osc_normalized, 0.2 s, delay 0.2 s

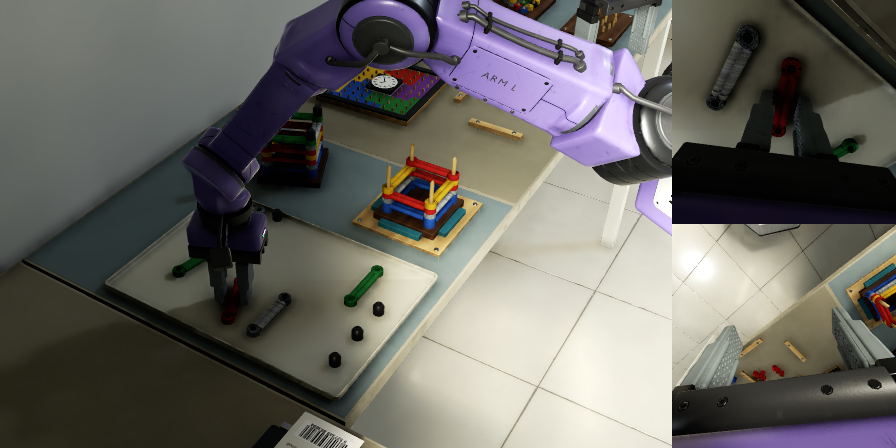R 359 8 1042, 0 0 -100, 0 100 0, 94. L 399 586 804, 0 0 -100, 60 80 0, 24. Base. Camera -453 886 1622, 69 -37 -62, -48 -88 0

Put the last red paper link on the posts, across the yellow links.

[0.000, 0.000, 0.000, 0.000, 0.000, 0.000, -1.00, 0.000, 0.000, 0.000, 0.000, 0.000, 0.000, 0.76, 0.000, 0.000, 0.000]
